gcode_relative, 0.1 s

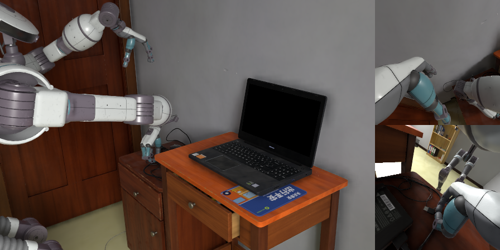R 742 70 11, -2 -14 -99, -97 -25 6, 0, tips 24 45 133, 28 64 135, 9 53 90. L 793 207 469, 0 0 -100, -100 0 0, 119, tips 22 14 152, 30 -130 154, 6 -130 154. Camera -221 -1413 825, 59 74 -34, 77 -63 -5

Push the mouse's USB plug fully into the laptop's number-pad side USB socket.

T1 G91 G1 X-0.1 Y-0.2 Z4.9
T1 M100 (middle) 0.0 -0.6 -1.1
T2 G91 G1 X0.0 Y-0.1 Z0.0
